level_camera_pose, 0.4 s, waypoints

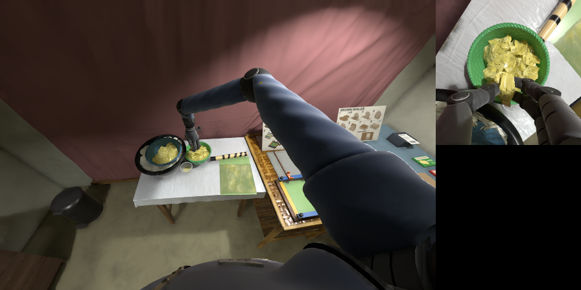R -179 788 737, 0 100 1, 67 1 -74, 14, tips 0 -24 177, 15 13 178, -15 13 178. Base. Camera 935, 0 72 70, 100 0 0
R455697434500600501567501426014t500500500i500500500m500500500 B500500500

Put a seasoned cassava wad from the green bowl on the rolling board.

R455694434500600500568500426000t500503498i500497500m500498499
